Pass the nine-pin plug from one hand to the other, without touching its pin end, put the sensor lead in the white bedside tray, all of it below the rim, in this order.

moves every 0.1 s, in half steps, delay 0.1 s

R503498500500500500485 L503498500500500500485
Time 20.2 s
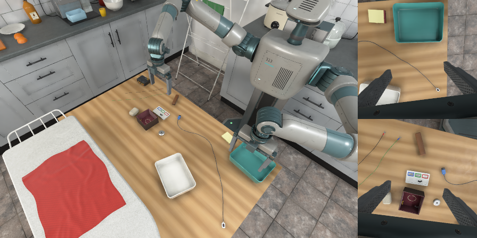C552 R469688452500600500575500434128e500594528 L568684337500600500575500434128e650629319

R507502499497498503500 L498498507503498500500
R515510495494496505476 L490496519506492500484
R529522488487492509500 L476494539508484501500
R544536481479486513485 L460490561514476501485
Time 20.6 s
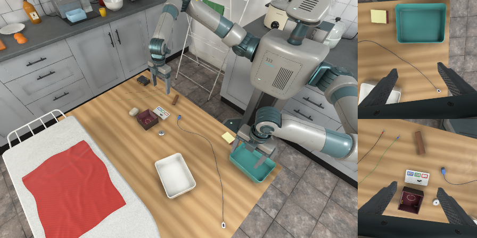C552 R470689452498600498576500435098e500594529 L567683339500600502577501436098e650629319

R557550477472482516500 L449488578518470500500
R566556472466480519485 L439486592523464499485
R572560470463478519500 L435486596526462499500
R572560467462478520485 L433486597527460501485
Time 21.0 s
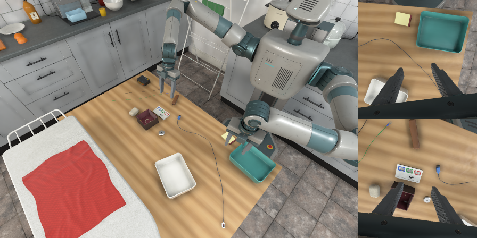C552 R479698448490598482582498443068e500600537 L558682352499599513587507451068e641629322

R572562467462478520500 L433486597527460501500
R569566470463478521491 L433486597525460502491e444506527
R560570472463476521500 L432484598525462502500
R550576475463476521500 L432484598525462502500
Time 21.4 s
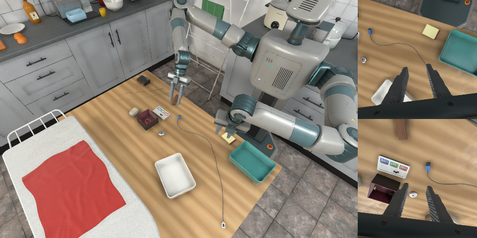C552 R491710442482590459589498455044e499613547 L546680369495596527596512475044e631631326

R537574479466480519500 L435484590524464500500
R525568486472484514500 L445488577521468500500
R515556493482490510500 L462490557517476501500
R509542498 L476492539511484501500
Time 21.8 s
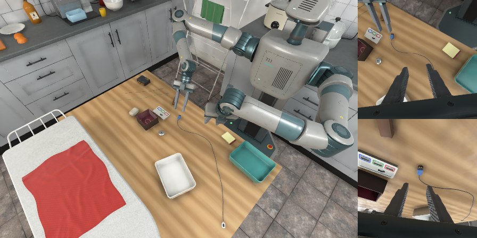C552 R496722439479578442594499465044e499633554 L535677384489592538599514496044e622632331

R504526499 L487494522507490502500
hold
hold
hold
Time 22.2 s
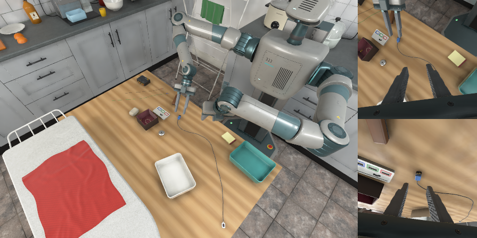C552 R497727438479577439594500467044e498637554 L532677387486590541599514503044e620633332

hold
hold
hold
R503496500 L506496500
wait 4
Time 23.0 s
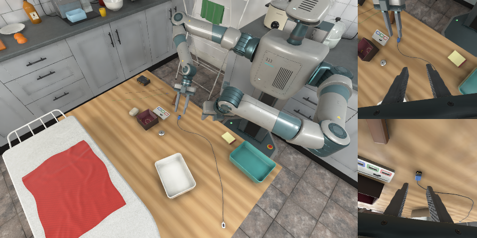C552 R497727439478577440594500467044e498636554 L532677387486590541599514503044e621633332

R502506499
R499516496500498500497
R498530491e481492466
R498536489499498498495e478488456
R500534487e478490456
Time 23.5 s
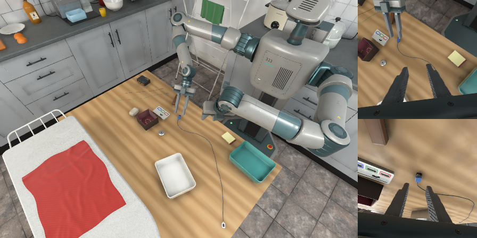C552 R496731438479577439595500467036e496636549 L532677387486590541599514503044e621633332

R499528490500500500494e480492459
R500518494e485492468
R500512497e489494475
Re493494480
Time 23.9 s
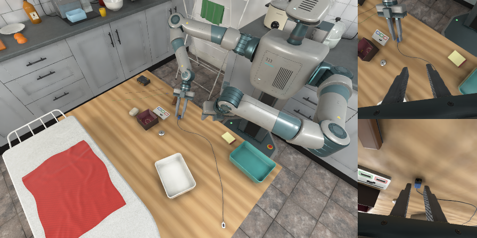C552 R496735436479577439595500468030e494635545 L532677387486590541599514503044e621633332

hold
hold
hold
hold
R503498500498500501470
